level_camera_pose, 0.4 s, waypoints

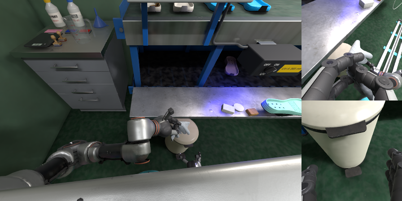R 295 930 179, 4 67 74, 100 -2 -4, 126, tips 0 -75 145, 23 74 147, 0 74 147, -23 74 147. L 120 509 235, 69 63 35, 51 -8 -85, 0, tips 0 3 141, 23 12 140, 0 -12 149, -23 7 141. Base. Head -6 53. Camera 1252, 0 79 61, 100 0 0
R574732295504567574600498496126t500500500i500500500m500500500r500500500 L530627309569563535551492415000t500500500i500500500m500500500r500500500 B500500500 E500500

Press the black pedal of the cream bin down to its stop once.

R574758295 L530653309t500485491i500501499m500521491
